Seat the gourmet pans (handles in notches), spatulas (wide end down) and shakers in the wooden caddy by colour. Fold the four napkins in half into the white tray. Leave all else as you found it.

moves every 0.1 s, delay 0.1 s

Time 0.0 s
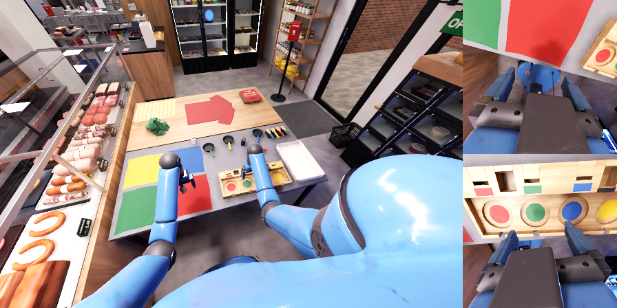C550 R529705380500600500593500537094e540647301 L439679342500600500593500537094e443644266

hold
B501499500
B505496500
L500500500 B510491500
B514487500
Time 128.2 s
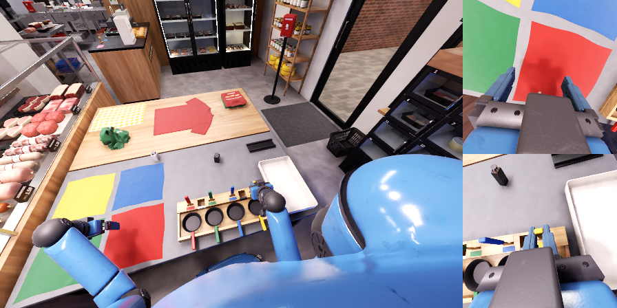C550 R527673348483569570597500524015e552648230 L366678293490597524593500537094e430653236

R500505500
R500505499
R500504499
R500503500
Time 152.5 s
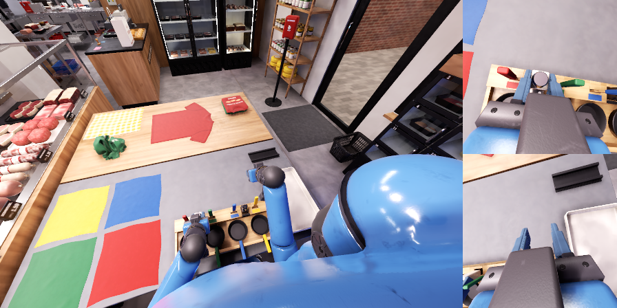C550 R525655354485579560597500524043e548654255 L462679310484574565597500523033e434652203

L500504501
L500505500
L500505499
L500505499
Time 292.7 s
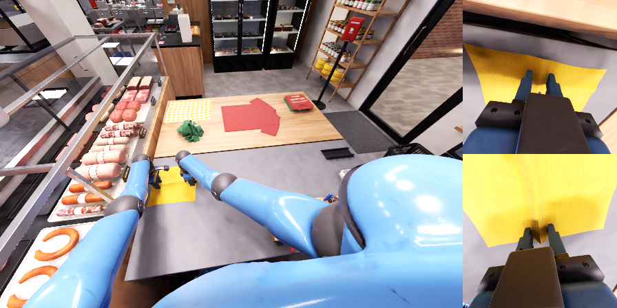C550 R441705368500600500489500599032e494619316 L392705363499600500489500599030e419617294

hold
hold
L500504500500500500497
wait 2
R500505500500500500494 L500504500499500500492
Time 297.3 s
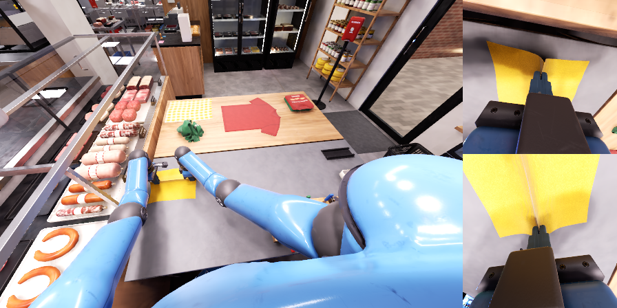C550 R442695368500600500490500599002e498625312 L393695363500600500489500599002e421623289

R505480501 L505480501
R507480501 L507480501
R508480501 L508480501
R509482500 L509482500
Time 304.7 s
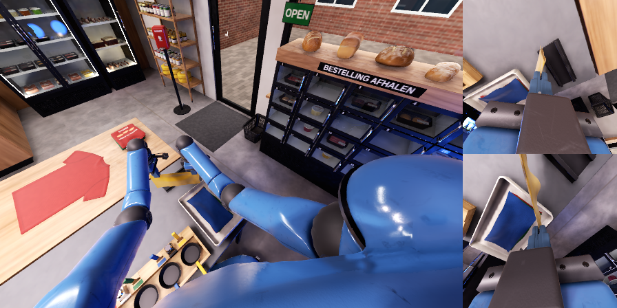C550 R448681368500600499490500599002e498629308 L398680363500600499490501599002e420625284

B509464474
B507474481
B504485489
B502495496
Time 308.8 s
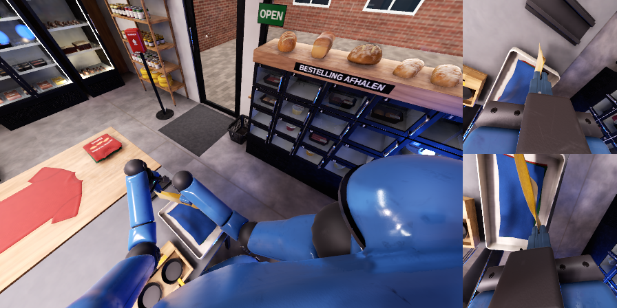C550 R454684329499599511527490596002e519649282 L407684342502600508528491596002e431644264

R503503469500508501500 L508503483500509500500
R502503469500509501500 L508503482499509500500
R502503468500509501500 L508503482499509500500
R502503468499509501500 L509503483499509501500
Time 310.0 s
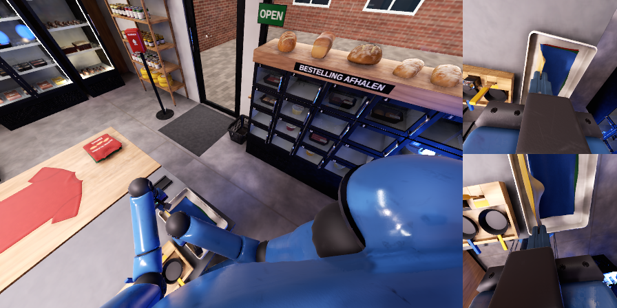C550 R456688291498600507560495580002e531653268 L417688321502600504560496580002e439652246

L500500500
R500500500
hold
hold
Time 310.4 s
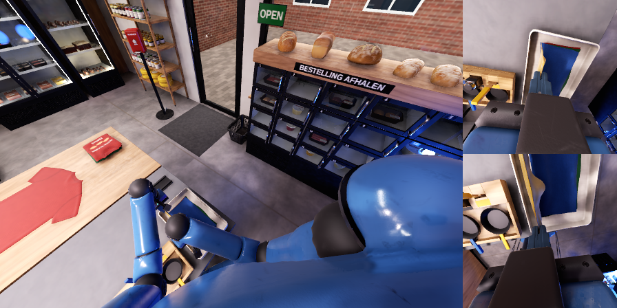C550 R456688290498600506562496579002e531653268 L417688320502600503561496579002e439652245

hold
hold
hold
hold
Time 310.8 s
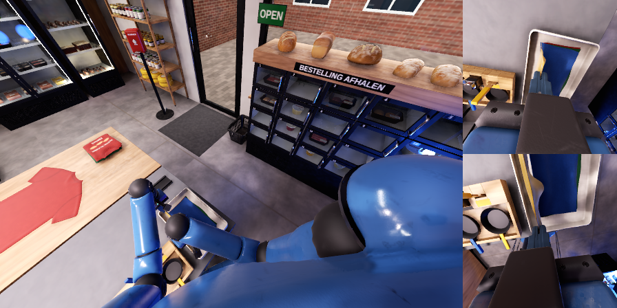C550 R456688290498600506562496579002e531653268 L417688320502600503561496579002e439652245

hold
hold
hold
hold
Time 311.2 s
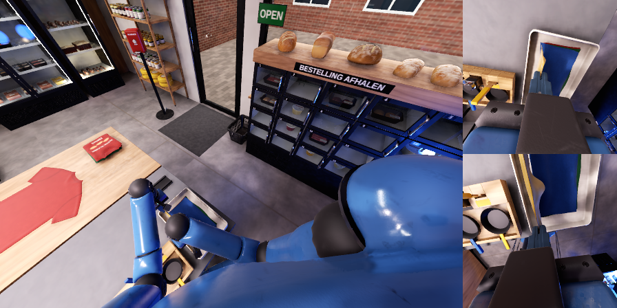C550 R456688290498600506562496579002e531653268 L417688320502600503561496579002e439652245

hold
hold
R501502500498500501500 L500502500499500501500
R501506501496500501500 L500506501498500502500
R502510503495500501500 L501510503496501503500
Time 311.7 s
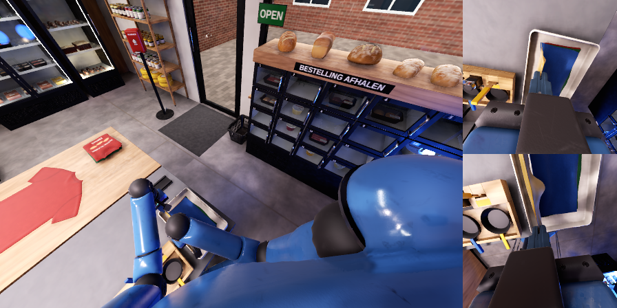C550 R456688290498600505562497579002e532654268 L417688320502600502561497579002e439652246

R503512504494500502500 L502512505495501504500
R505512506494500503500 L504512507496500504500
R506511507495500502500 L506511507497500503500
R507510507496500502500 L506510508497500503500
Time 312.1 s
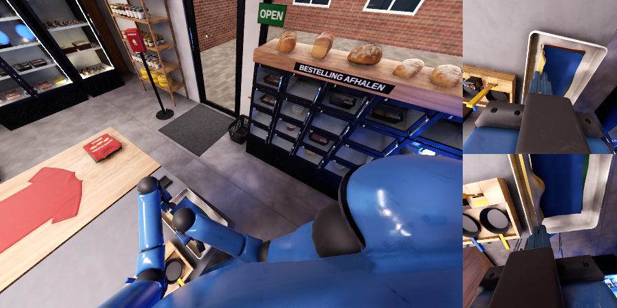C550 R458693291495600497562506579002e534654268 L418693322497600496562505579002e439651249

R507510508497500502500 L506510508497500503500
R507510508497500502500 L507510508497500503500
R507510508496500502500 L507510509497500503500
R507510508496499502500 L507510509497500503500
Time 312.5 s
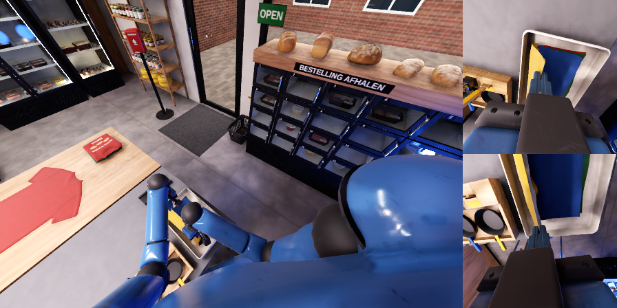C550 R460698295492599491561512578002e537654268 L421698326492599491561512578002e440650253

R507510508497500503500 L506509509497500502500
R507510508497500503500 L506509508497500502500
R507510509497500502500 L507510508497500503500
R507510508497500502500 L507510508497500503500
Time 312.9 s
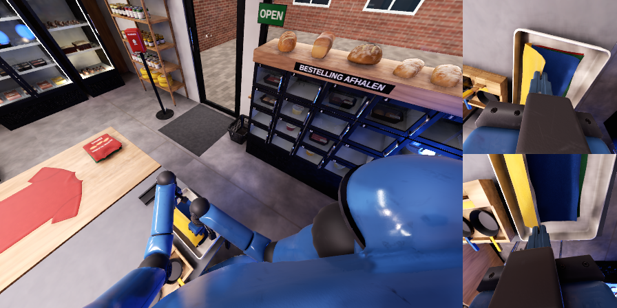C550 R463703299488598486560519577002e539654268 L424703329489598486561518578002e441648258

R507510508497500502500 L506509509497500502500
R507509508497500502500 L507509509497500502500
R507509509497500502500 L507510509497500502500
R507510509497500502500 L507510508497500502500
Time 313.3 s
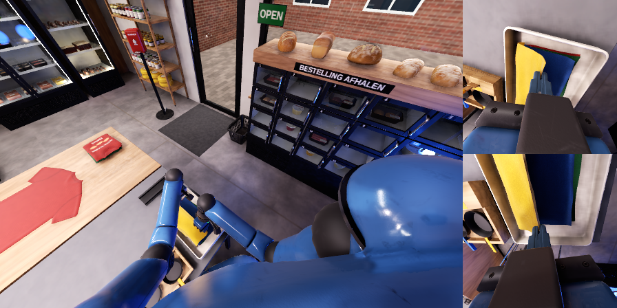C550 R466707303485597481560524576002e540654268 L427707333485597481560524577002e442645265

R507510508498500502500 L507509509498500502500
R507510508498500502500 L507509509498500502500
R507510508497500502500 L507510508498500502500
R507510509497500502500 L507509508498501502500
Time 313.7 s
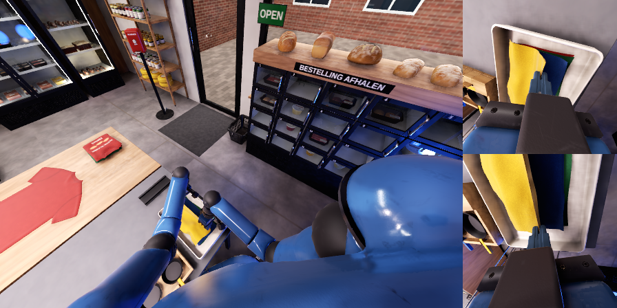C550 R469712306482596477559529575002e541654268 L430712337482596477559529576002e444641272

R507509509498500502500 L506509509498500502500
R506508508499500502500 L506509509498500502500
R506507506 L506507507
R504505505 L504505505
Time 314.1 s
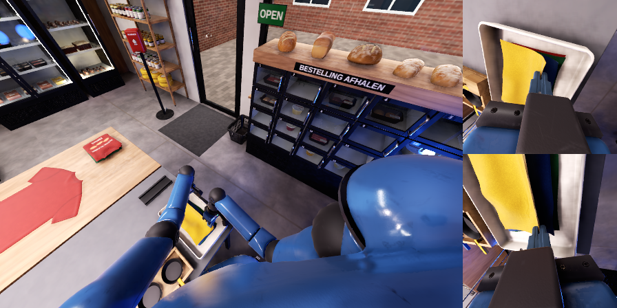C550 R472716310479594474558534574002e541654269 L433716341479594473558534574002e445635281

R503503503 L502503503
R501501501
L500500500
R500500500499500500500
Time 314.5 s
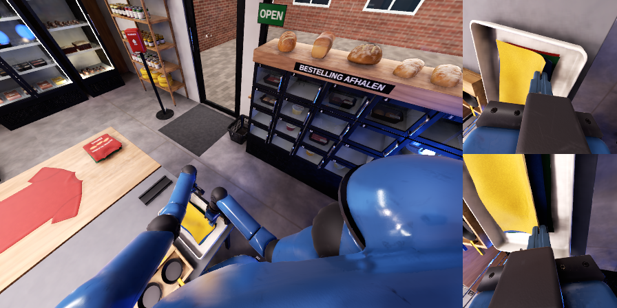C550 R473717312479594474558534574002e541654270 L434718342479594473558534574002e446633284

hold
hold
R500500499500500500518 L500500500500500500518
hold
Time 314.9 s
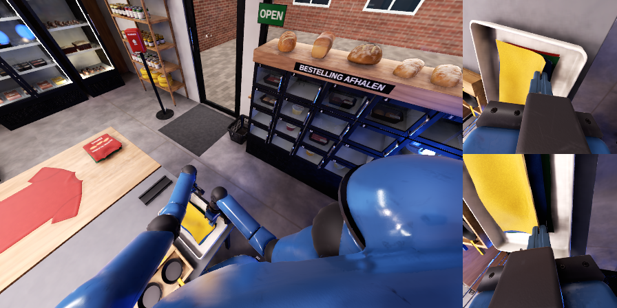C550 R473718312479594473558535574002e540654270 L434718342479594473558534574002e446633284

hold
hold
hold
hold
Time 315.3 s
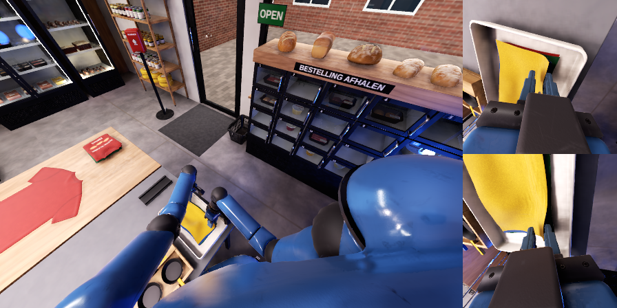C550 R473718312479594473558535574020e540654270 L434718343479594474558534574020e446633284

hold
hold
R502494502 L502495501
R503488505501500500500 L503490503
R505481506502500499500 L504484505
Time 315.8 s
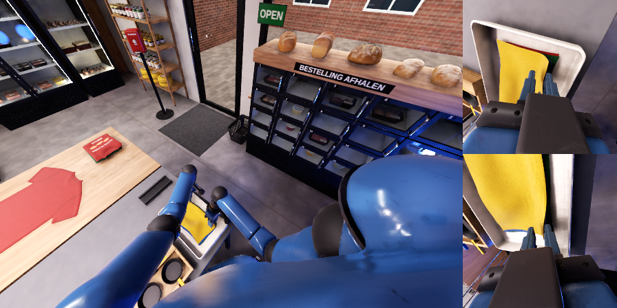C550 R474716312479594473558534574020e541654270 L435716343479594474558534574020e446633284

R505475506502500498504 L505479506501500499503
R503473503504500496500 L504476504503500498500
R500472500507500495509 L501476500504500496507
R497473497508499494500 L498476498506500495500
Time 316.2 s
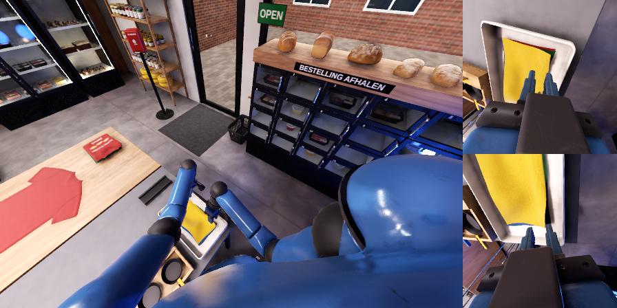C550 R475705314483596478559528576029e540654269 L436707345481595476559530575025e446635281

R496475499508498493509 L496477496507499495505
R497478505508495494500 L495478496507498495500
R499481512507492495510 L493480498507496494509
R500484518507489496500 L491484500506493495500
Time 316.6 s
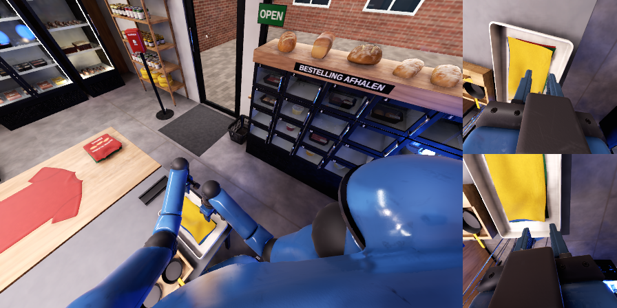C550 R474695316492599490556513582045e539654271 L435697344489599487559517579038e444641273

R500486522506487496509 L489487502505491497508
R500488523505487496500 L488488504505489497500
R500489525505487497507 L487488504505488497508
R500490527503488498500 L487489504505488497500
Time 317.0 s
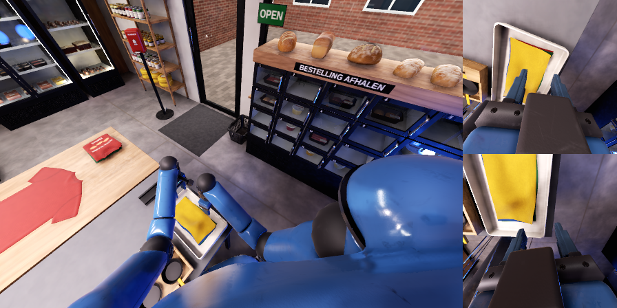C550 R474689325499600498540502592063e533653275 L430691345496600494547507588055e441643269

R500492528502489499507 L487490506504488498508
R500494529501489500500 L488491509503488499500
R500495529500488500507 L488492511501488500509
R500495530500489500500 L488493512500488500500
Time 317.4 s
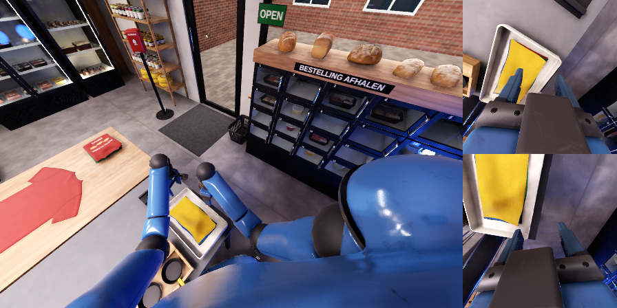C550 R474685338500600500523500597077e528651282 L424687348500600499530501595071e438642270

R500495530500489500507 L488494512500487500508
R499495529501489500500 L489494512501487500500
R498495529501490500504 L489494512501487500507
R498494529500490500500 L490494511500487500500
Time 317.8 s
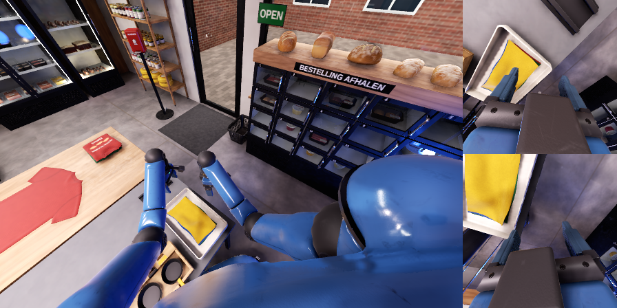C550 R473683352500600500505500600089e522647293 L418684354500600500509500600089e435637277

R498494529500490500504 L491494511500487500504
R498495527501491500500 L492495510500488500500
R498496523501492500500 L494495508500490500500
R498497516500494500500 L496496505500493500500
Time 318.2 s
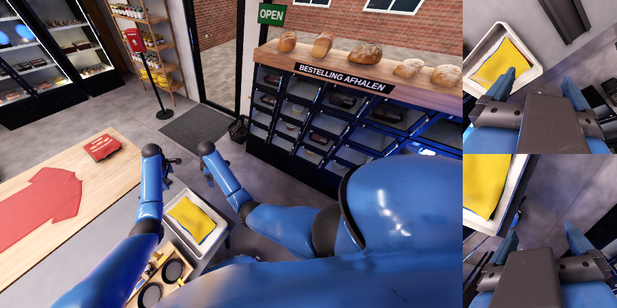C550 R472681363500600500492500600093e519643300 L415682358500600499492501600093e433634280

R499498510500496500500 L497497504500496500500
hold
R500499501
hold
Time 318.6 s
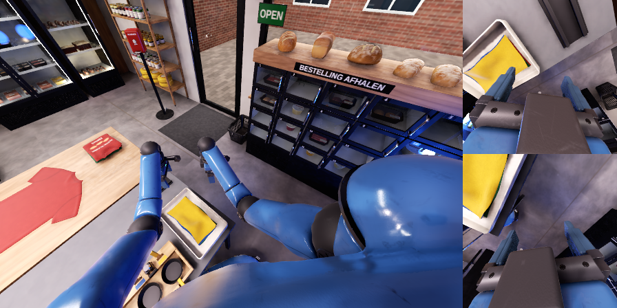C550 R472681367500600500487500599093e517641304 L414681359500600499487501599093e432632283

hold
hold
hold
hold
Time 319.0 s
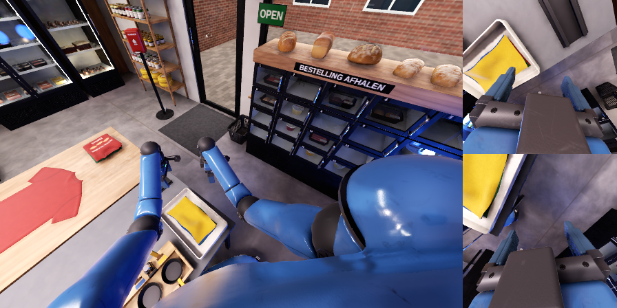C550 R472681367500600500487500599093e517641304 L414681359500600499487501599093e432632282

hold
hold
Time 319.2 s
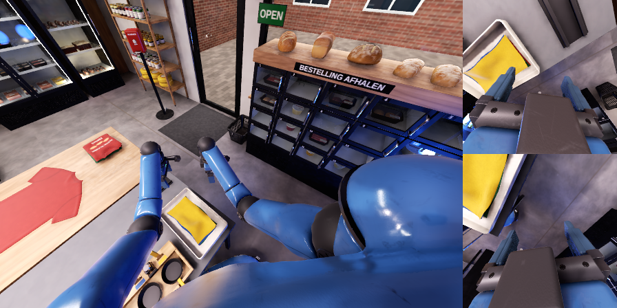C550 R472681367500600500487500599093e517641304 L414681359500600499487501599093e432632282

hold
hold
hold
hold
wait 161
done
